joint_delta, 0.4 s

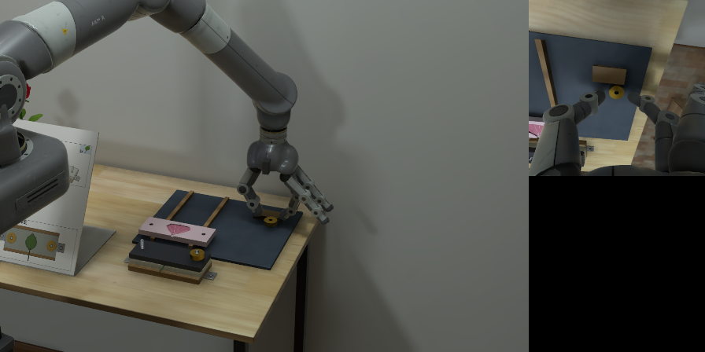R joints 1 75 -25 69 23 51 26, 690 -181 810, -1 0 -100, 25 -97 0, 38, tips 0 -32 176, 30 123 159, 0 29 178, -30 125 157. Torso joints 898. Camera -827 -979 1801, 78 42 -47, 48 -88 2

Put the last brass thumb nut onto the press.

R506520507484501491493501t500499500i500503498m500500500r500500500
